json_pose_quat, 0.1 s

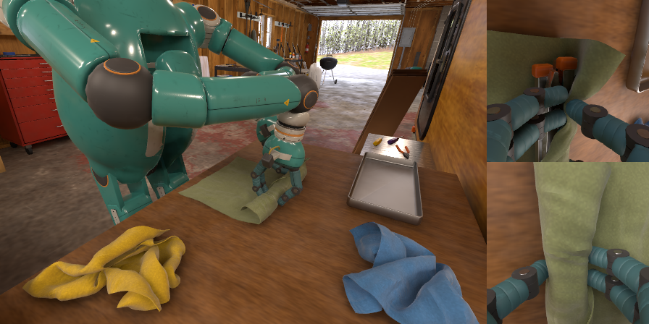R 447 -31 824, -14 0 -99, -99 -1 14, 29, tips 0 -23 146, 12 23 147, -12 22 147. L 442 82 847, 56 0 -83, 83 2 56, 0, tips 0 7 142, 12 -8 145, -12 -8 145. Base. Camera 655 -511 1138, -47 78 -41, 85 53 3
{"right": {"position": [0.447, -0.031, 0.824], "rotation": [0.051, 0.709, -0.702, -0.050], "gripper": 0.029, "thumb": [0.000, -0.023, 0.146], "index": [0.012, 0.023, 0.147], "middle": [-0.012, 0.022, 0.147]}, "left": {"position": [0.442, 0.082, 0.847], "rotation": [0.210, 0.670, 0.682, 0.204], "gripper": 0.000, "thumb": [0.000, 0.007, 0.142], "index": [0.012, -0.008, 0.145], "middle": [-0.012, -0.008, 0.145]}, "base": [0.000, 0.000, 0.000]}

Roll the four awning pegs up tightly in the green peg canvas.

{"right": {"position": [0.447, -0.032, 0.823], "gripper": 0.014, "thumb": [0.000, -0.010, 0.142], "index": [0.012, 0.012, 0.144], "middle": [-0.012, 0.011, 0.144]}, "left": {"position": [0.442, 0.082, 0.850], "gripper": 0.030, "thumb": [0.000, 0.025, 0.146], "index": [0.012, -0.023, 0.147], "middle": [-0.012, -0.023, 0.147]}}
